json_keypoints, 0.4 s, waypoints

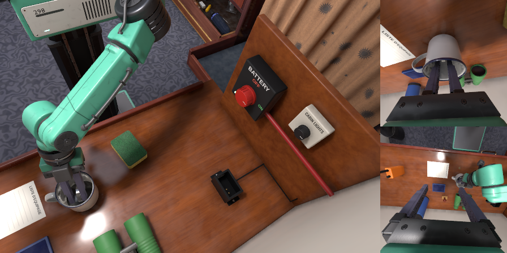R 422 -310 1185, 0 0 -100, 0 100 0, 80. L 489 -186 909, 44 -12 -89, 26 97 0, 17. Camera 704 -94 1576, -34 34 -88, 51 85 13
{"right": {"points": [422.6, -310.4, 1305.0, 422.4, -360.2, 1185.0, 422.5, -260.2, 1185.1]}, "left": {"points": [436.4, -171.5, 1015.7, 493.5, -168.0, 908.6, 483.9, -203.7, 908.8]}}

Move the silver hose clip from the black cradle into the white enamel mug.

{"right": {"points": [422.3, -310.0, 1305.2, 422.3, -359.9, 1185.2, 422.4, -259.9, 1185.2]}, "left": {"points": [428.8, -169.3, 1107.9, 491.2, -146.6, 1000.8, 471.4, -221.1, 1001.2]}}
